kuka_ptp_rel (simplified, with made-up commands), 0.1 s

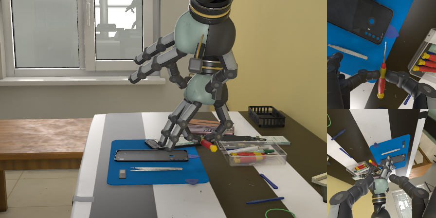R joints 57 79 -65 117 -66 21 -40, 409 -268 915, -3 59 -81, -98 14 14, 29, tips 0 -24 145, 23 103 129, 0 23 146, -23 103 129. L joints 81 -4 -112 77 -65 1 9, 444 -92 756, -9 -5 -99, 95 29 -10, 6, tips 0 15 129, 23 -79 145, 0 -9 131, -23 -80 144. Torso joints 726. Base. Camera 307 -1061 1051, 6 97 -22, 100 -6 0

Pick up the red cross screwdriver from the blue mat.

R: PTP_REL {A1 0.09, A2 -1.35, A3 0.42, A4 -0.09, A5 -0.29, A6 -0.06, A7 5.20}
R: GRIP(29.4)
L: PTP_REL {A1 0.66, A2 4.54, A3 1.03, A4 5.42, A5 2.21, A6 -1.79, A7 -1.11}
L: GRIP(0.0)
